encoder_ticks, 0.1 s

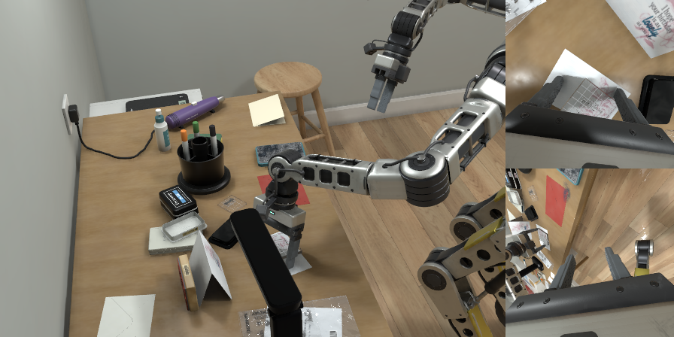R joints 95 10 -92 105 -93 55 -80, 357 146 161, 7 55 -84, -4 -84 -55, 53. L joints 18 79 -25 82 65 -78 81, 378 606 15, 4 27 -96, 99 -15 0, 92. Torso joints 314. Camera -263 1495 998, 50 -66 -57, -82 -57 -6
3130,2165,1006,3240,991,2679,1139,53,2252,2948,1758,2979,2785,1155,2967,92,314

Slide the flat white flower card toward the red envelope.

3059,2171,980,3275,838,2562,1221,44,2239,2949,1759,3022,2783,1122,3096,92,314
